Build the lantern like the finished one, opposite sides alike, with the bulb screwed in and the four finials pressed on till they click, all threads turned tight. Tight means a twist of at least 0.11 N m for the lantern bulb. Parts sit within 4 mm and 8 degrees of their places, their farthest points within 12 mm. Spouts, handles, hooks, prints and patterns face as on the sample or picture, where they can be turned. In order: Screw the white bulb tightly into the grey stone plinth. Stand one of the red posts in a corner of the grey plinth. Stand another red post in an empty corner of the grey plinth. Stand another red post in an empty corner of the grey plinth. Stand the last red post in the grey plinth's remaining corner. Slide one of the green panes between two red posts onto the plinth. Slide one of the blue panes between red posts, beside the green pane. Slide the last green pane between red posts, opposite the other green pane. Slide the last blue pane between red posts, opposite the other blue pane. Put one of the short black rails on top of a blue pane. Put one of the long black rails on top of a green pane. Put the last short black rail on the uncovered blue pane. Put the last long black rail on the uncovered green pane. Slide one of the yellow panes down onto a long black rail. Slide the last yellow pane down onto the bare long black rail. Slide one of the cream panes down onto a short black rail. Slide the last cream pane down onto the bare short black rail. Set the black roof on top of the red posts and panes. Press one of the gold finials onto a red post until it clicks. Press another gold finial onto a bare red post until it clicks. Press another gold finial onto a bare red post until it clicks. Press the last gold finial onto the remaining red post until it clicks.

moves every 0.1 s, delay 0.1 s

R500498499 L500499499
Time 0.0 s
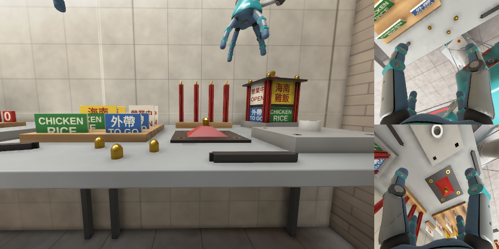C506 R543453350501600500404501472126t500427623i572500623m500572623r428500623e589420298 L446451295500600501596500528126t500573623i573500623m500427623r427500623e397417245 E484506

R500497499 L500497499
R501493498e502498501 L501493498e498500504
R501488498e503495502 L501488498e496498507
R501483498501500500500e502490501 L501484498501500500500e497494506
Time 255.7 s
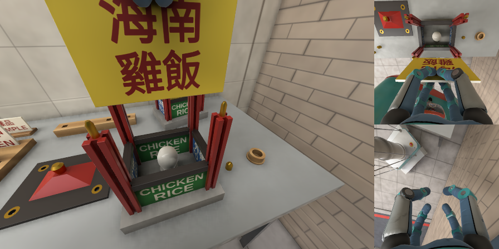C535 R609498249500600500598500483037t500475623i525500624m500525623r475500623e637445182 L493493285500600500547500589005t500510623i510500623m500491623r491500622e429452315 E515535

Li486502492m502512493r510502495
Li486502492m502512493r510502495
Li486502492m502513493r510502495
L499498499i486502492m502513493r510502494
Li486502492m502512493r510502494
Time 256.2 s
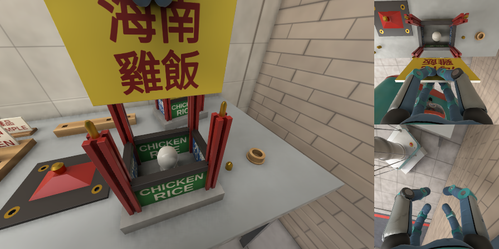C535 R609498249500600500598500483037t500475623i525500624m500525623r475500623e637445182 L493493285500600500547500588005t500510623i510500623m500491623r490500622e429452315 E515535

Lt501491495i486502492m502513493r510502494
Li486502492m502513493r510502495
L500499499i486502492m502513493r510502495
L500500498i486502492m502513493r510502495
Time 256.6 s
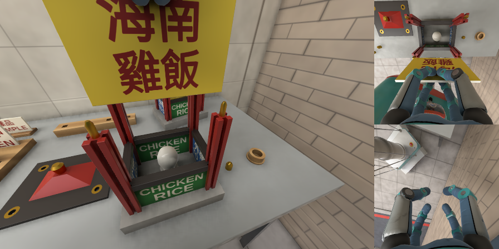C535 R609498249500600500598500483037t500475623i525500624m500525623r475500623e637445182 L493493284501600500547500589005t500510623i510500623m500491623r490500622e429452315 E515535

L500502497501500501500i486502492m502513493r510502494
L500503496i486502492m502513493r510502494
L500503496i486502492m502513493r510502495
L500503497i486502492m502513493r510502495
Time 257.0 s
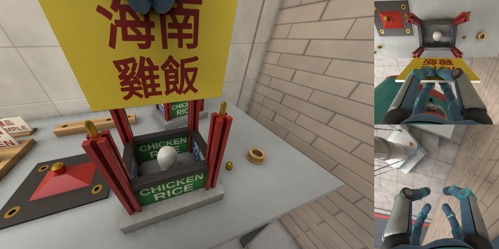C535 R609498249500600500598500483037t500475623i525500624m500525623r475500623e637445182 L493494283500600500547500588005t500510623i510500623m500491623r491500622e430452315 E515535

L500503498i486502492m502513493r510502495
L500503499i486502492m502513493r510502495
L500504499i486502493m502513493r510502495
L500504499i486502493m502513493r510502495
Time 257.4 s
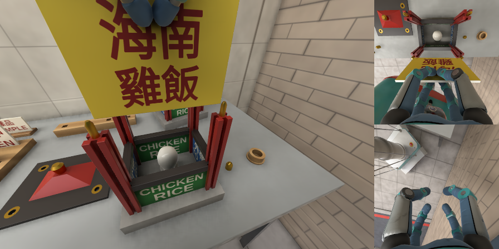C535 R609498249500600500598500483037t500475623i525500624m500525623r475500623e637445182 L493496283500600500547500589005t500510623i510500623m500491623r490500622e430453315 E515535

L500504499t501490495i485502492m502513493r510502495
L500504499i485502492m502513493r510502495
L499504499i485502492m502513493r510502495
L499503499i486502492m502513493r510502495
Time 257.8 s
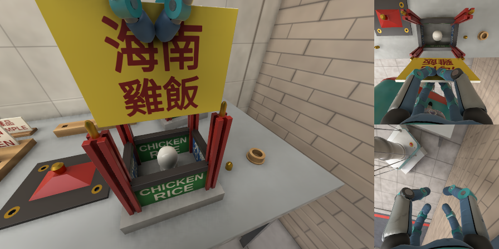C535 R609498249500600500598500483037t500475623i525500624m500525623r475500623e637445182 L493499283500600501547500589005t500510623i510500623m500491623r490500623e430455316 E515535

L500503500i486502492m502513493r510502495
L500504500i485502491m502513492r510502494
L500504499i485502491m502513492r510502494
L500502499i486502492m502513493r510502494
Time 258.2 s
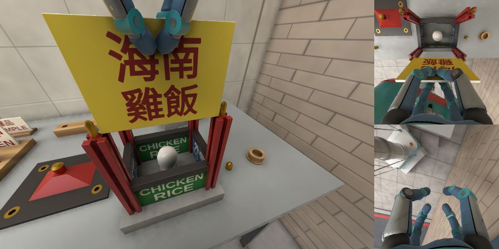C535 R609498249500600500598500483037t500475623i525500624m500525623r475500623e637445182 L493501283500600500546500589005t500510623i510500623m500491623r490500622e430456316 E515535

Li486502492m502512493r510502495
Li486502492m502512493r510502495
Li486502492m502513493r510502495
Li486502492m502513493r510502494
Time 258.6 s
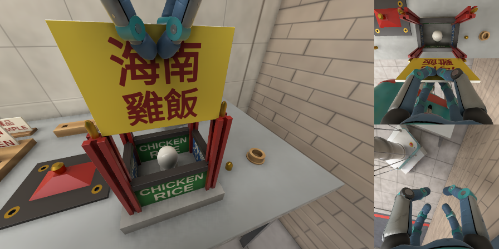C535 R609498249500600500598500483037t500475623i525500624m500525623r475500623e637445182 L493501283500600500547500589005t500510623i510500623m500491623r490500623e430456316 E515535

L500504499i486502492m502513493r510502494
L500511499i486502492m502513493r510502494
L499520500i486502492m502513493r510502495
L499527500i486502492m502513493r510502495
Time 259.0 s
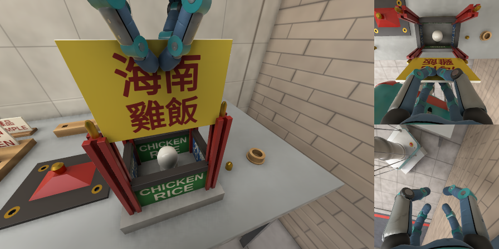C535 R609498249500600500598500483037t500475623i525500624m500525623r475500623e637445182 L493507283499600501546500589005t500510623i510500623m500491623r490500622e430460316 E515535

L500530500i486502492m502513493r510502495
L500530500i486502492m502513493r510502495
L500525500i485502492m502513493r510502495
L500519500i485502492m502513493r510502495
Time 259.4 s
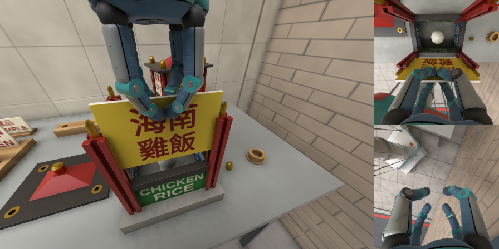C535 R609498249500600500598500483037t500475623i525500624m500525623r475500623e637445182 L493520283499600501546500589005t500510623i510500623m500491623r490500623e430468317 E515535

L500514499i486502492m502513493r510502495
L500511499i485502491m502513493r510502494
L499506499500500499500i486502492m502513493r510502495
Li486502492m502513493r510502495
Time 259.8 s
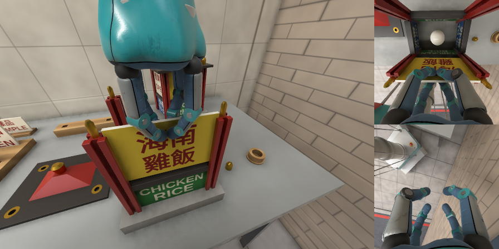C535 R609498249500600500598500483037t500475623i525500624m500525623r475500623e637445182 L493525283500600501547499589005t500510623i510500623m500491623r490500623e430472317 E515535

Li486502492m502513493r510502495
Li486502492m502513493r510502495
Lt500492495i488502493m502511494r509502495
L500499500t500497498i495501497m501505498r504501498
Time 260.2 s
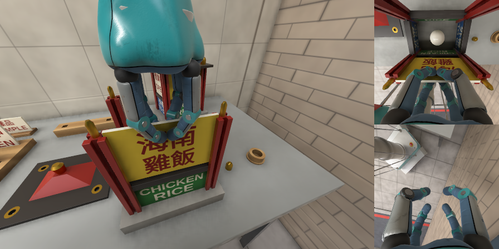C535 R609498249500600500598500483037t500475623i525500624m500525623r475500623e637445182 L493525283500600501546499589005t500510623i510500623m500491623r490500623e429472317 E515535

Lt500501500i501500500m500499500r499500500
Lt500502500i502500500m500498500r498500500
Lt500503500i502500500m500497500r497500500
Lt500503500i503500500m500496500r496500500
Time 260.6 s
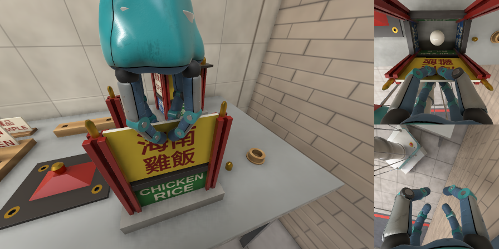C535 R609498249500600500598500483037t500475623i525500624m500525623r475500623e637445182 L493525283500600501546499589011t500512623i512500624m500488624r488500623e429472317 E515535

Lt500507500i508500499m500492499r492500500
Lt500505500i507500499r494500500
Li505500500m500495500
Li502500500
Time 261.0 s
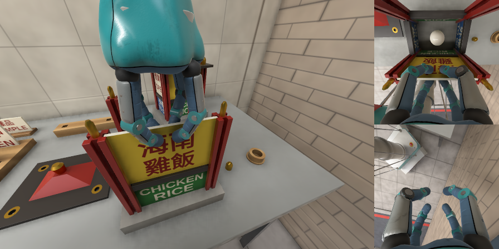C535 R609498249500600500598500483037t500475623i525500624m500525623r475500623e637445182 L493525283500600501547499589023t500518623i519500623m500482623r482500623e429472317 E515535

L500498499
L500492499
L499484500
L493474502
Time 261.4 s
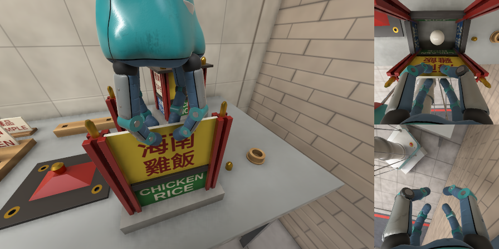C535 R609498249500600500598500483037t500475623i525500624m500525623r475500623e637445182 L493522283500600501546499589024t500518623i519500623m500481623r481500623e429470317 E515535

L484467505t500502500i502500500m500498500r498500500
L470473509
L457485513t500502500
L450495515
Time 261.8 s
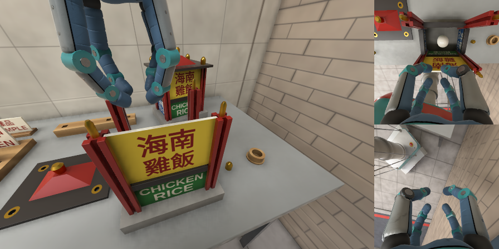C535 R609498249500600500598500483037t500475623i525500624m500525623r475500623e637445182 L481512287500600501546499589027t500520623i521500623m500479623r480500623e414463315 E515535

L449498516
L450499516
L450499516
L450499515e443488459
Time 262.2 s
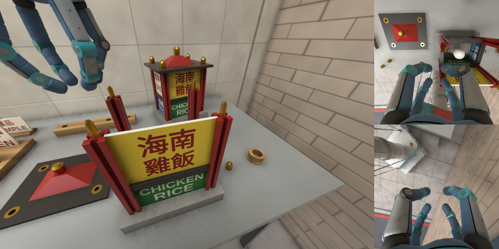C535 R609498249500600500598500483037t500475623i525500624m500525623r475500623e637445182 L459512295500600501547499589028t500521623i521500623m500479623r479500623e387462303 E515535

L450499515500499500500e448484453
L450499516
L450499517
L450499517
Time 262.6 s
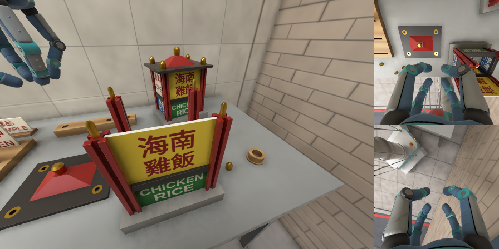C535 R609498249500600500598500483037t500475623i525500624m500525623r475500623e637445183 L437512302500600501546499589028t500521623i521500623m500479623r479500623e367455282 E515535

L450498517
L450498516
L450499516
L450499517500500500500
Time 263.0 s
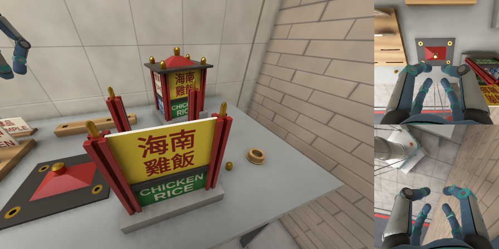C535 R609498249500600500598500483037t500475623i525500624m500525623r475500623e637445183 L417512308500600501546500589028t500521623i521500623m500479623r479500623e361448266 E515535

L450499517
L450499517
L450500516
L449501514
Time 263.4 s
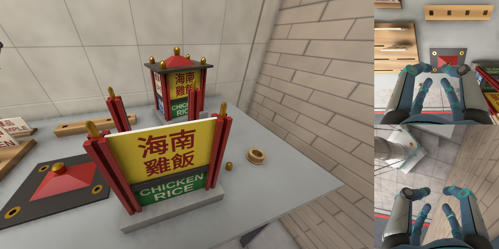C535 R609498249500600500598500483037t500475623i525500624m500525623r475500623e637445183 L392512316500600500546500589028t500521623i521500623m500479623r479500623e359442253 E515535

L448502512501500500500e499499490
L447504508
L448505505
L448507501
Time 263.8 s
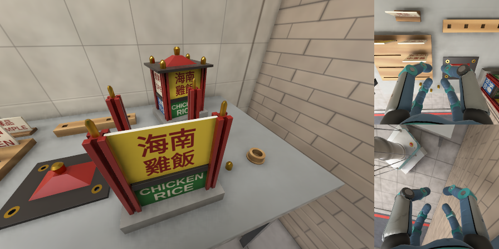C535 R609497249500600500598500483037t500475623i525500624m500525623r475500623e637445183 L372513319500600501546499589028t500521623i521500623m500479623r479500623e359441250 E515535

L448509498500500500500
L448511494
L449512491
L450513489
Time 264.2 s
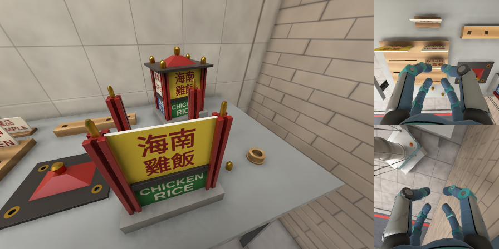C535 R609497249500600500598500483037t500475623i525500624m500525623r475500623e637445182 L347518317500600500546500589028t500521623i521500623m500479623r479500623e359441249 E515535

L451515487
L451515486
L451515485
L453514485
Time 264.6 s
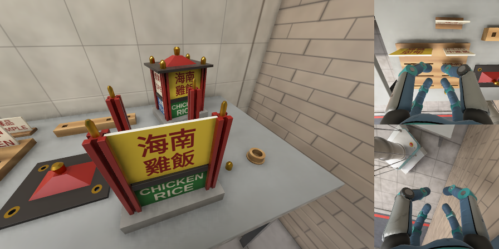C535 R609497249500600500598500483037t500475623i525500624m500525623r475500623e637445183 L326525310500600500546500589028t500521623i521500623m500479623r479500623e358444252 E515535

L456514487
L466511490
L477508493
L488504496500499501500
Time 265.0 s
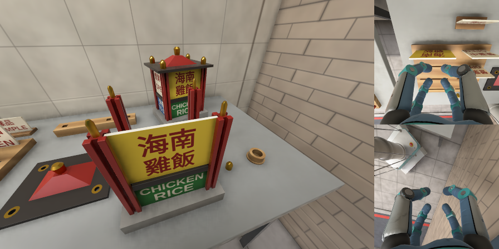C535 R609497249500600500598500483037t500475623i525500624m500525623r475500623e637445182 L311530306500600500546500589028t500521623i521500623m500479623r479500623e357450257 E515535

hold
hold
hold
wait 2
L501499500
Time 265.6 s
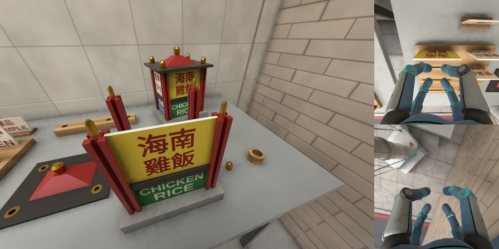C535 R609497249500600500598500483037t500475623i525500624m500525623r475500623e637445183 L310531305500600500545500589028t500521623i521500623m500479623r479500623e357450258 E515535

hold
hold
hold
L500506500
L500514500
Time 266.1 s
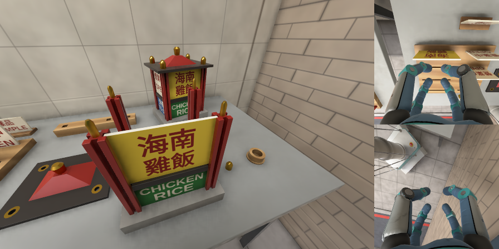C535 R609497249500600500598500483037t500475623i525500624m500525623r475500623e637445183 L310531306500600500545500589028t500521623i521500623m500479623r479500623e357451258 E515535

L500525500
L499532500
L500532500
L500527499
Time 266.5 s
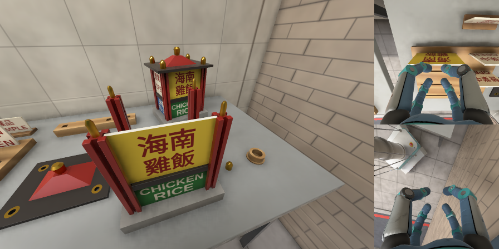C535 R609497249500600500598500483037t500475623i525500624m500525623r475500623e637445183 L310543306500600500545500589028t500521623i521500623m500479623r479500623e357457262 E515535

L500521499
L499516500
L500509500
hold
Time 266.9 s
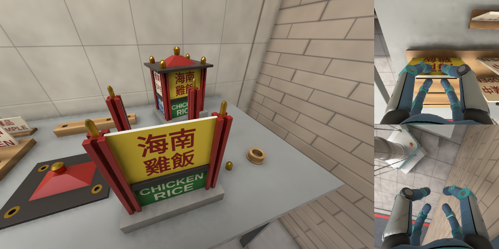C535 R609497249500600500598500483037t500475623i525500624m500525623r475500623e637445183 L310552306500600500545500589028t500521623i521500623m500479623r479500623e357462264 E515535

hold
Lt500496500i496500500m500504500r504500500
Lt500495500i495500500m500505500r505500500
Lt500495500m500505500
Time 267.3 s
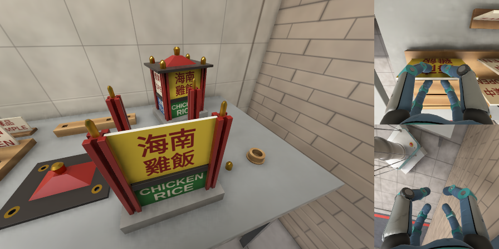C535 R609497249500600500598500483037t500475623i525500624m500525623r475500623e637445183 L310552306500600500545500589025t500519623i520500623m500480623r481500623e357462264 E515535

Lt500495500i495500500m500505500r505500500
Lt500495500i495500500m500505500r505500500
Lt500495500i495500500m500506500r505500500
Lt500495500i495500500m500506500r505500500
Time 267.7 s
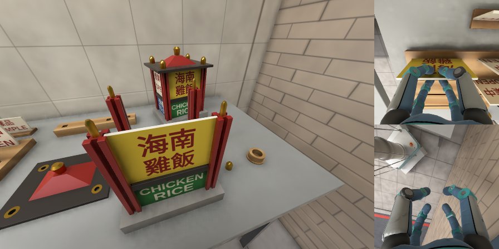C535 R609497249500600500598500483037t500475623i525500624m500525623r475500623e637445183 L310552306500600500545500589013t500512623i514500623m500486624r486500623e357462264 E515535

Lt500495500i495500500m500506500r505500500
Lt500500499i494500500m500501500r501500500
Lt500497498i496500498m500505497r504500498
Lt500493496i492500495m500510494r510500495
Lt500490495i488500492m500515491r514500492
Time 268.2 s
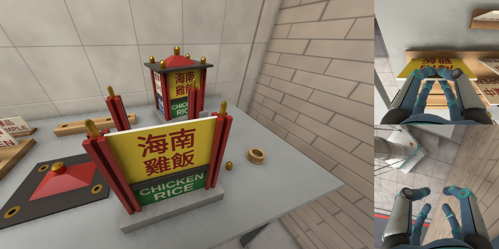C535 R609497249500600500598500483037t500475623i525500624m500525623r475500623e637445183 L310552306500600500545500589008t500510623i510500624m500489624r488500624e357462264 E515535

Lt500490495i487500492m500515492r514500492
hold
hold
L500490500
L502481500
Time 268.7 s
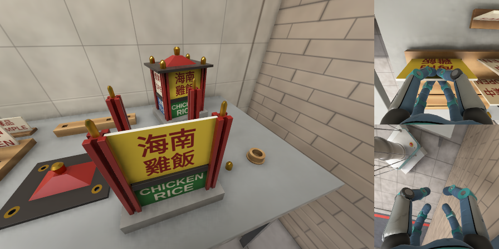C535 R609497249500600500598500483037t500475623i525500624m500525623r475500623e637445183 L310552306500600500545500589005t500509623i509500623m500490623r490500623e357461264 E515535

L515473498
L531469497500500499500
L543469496
L548472496
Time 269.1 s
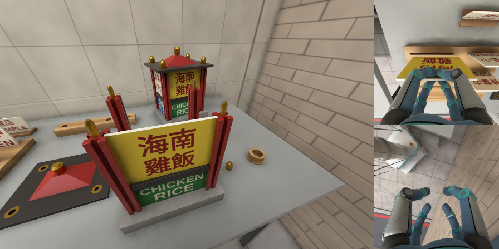C535 R609497249500600500598500483037t500475623i525500624m500525623r475500623e637445183 L319541305500600500545500589005t500509623i509500623m500490623r490500623e358448255 E515535

L550473496e504474471
L551474495
L551475495
L550475494
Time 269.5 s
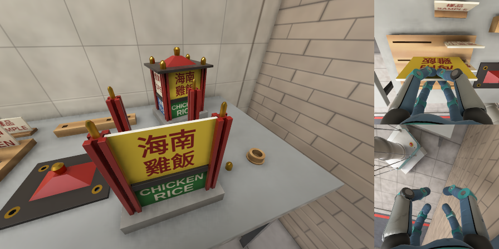C535 R609498249500600500598500483037t500475623i525500624m500525623r475500623e637445183 L340530304500600500545500589005t500509623i509500623m500490623r490500623e360437244 E515535

L550475495
L550475495
L550475495
L550475495e504494490
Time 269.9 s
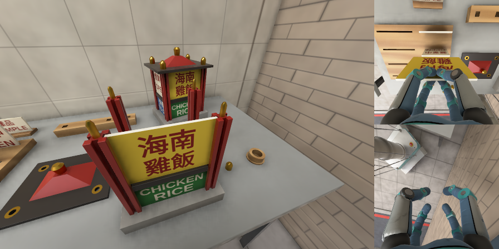C535 R609498249500600500598500483037t500475623i525500624m500525623r475500623e637445183 L362520302500600500545500589005t500509623i509500623m500490623r490500623e363431237 E515535

L550475495499501499500e502497493
L549474495e501499497
L549475495500500500500
L549475495500500500500
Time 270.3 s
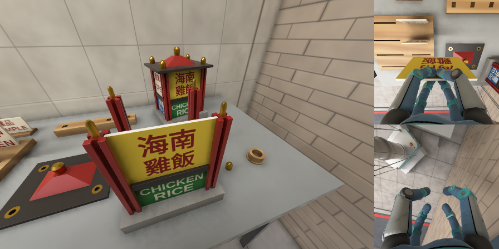C535 R609498249500600500598500483037t500475623i525500624m500525623r475500623e637445183 L384509300500600500546500589005t500509623i509500623m500490623r490500623e364430235 E515535

L549475496
L549475496
L549476496499500500500
L549477497
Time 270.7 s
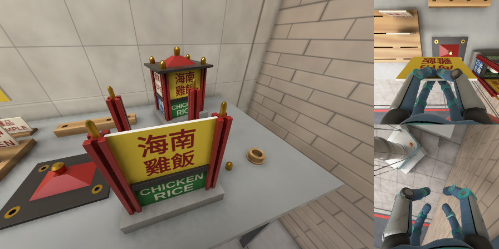C535 R609498249500600500598500483037t500475623i525500624m500525623r475500623e637445183 L405499299500600501546500589005t500509623i509500623m500490623r490500623e362434244 E515535

L549479498500500500500
L549481500
L550483503e517541581
L552485505500500500500e534528579
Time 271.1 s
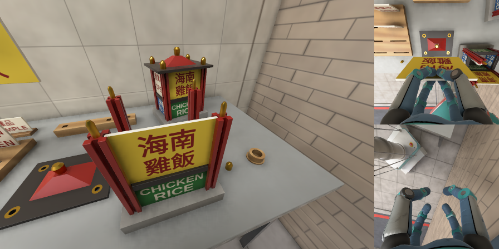C535 R609498249500600500598500483037t500475623i525500624m500525623r475500623e637445183 L427490298500600500546500589005t500509623i509500623m500490623r490500623e364450273 E515535

L554487506e547517572
L555490507e551506559
L555493509e550492544
L554496511e550487534
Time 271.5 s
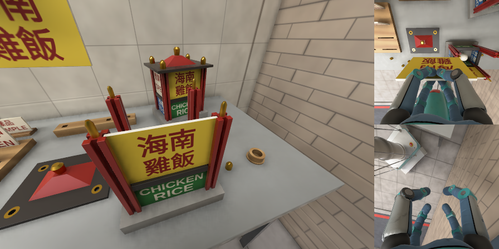C535 R609497249500600500598500483037t500475623i525500624m500525623r475500623e637445182 L451485302500600500546500589005t500509623i509500623m500490623r490500623e385452299 E515535

L553498512e551491529
L553501513e550493524
L550506513e546493518
L545510511m499514492e541499514
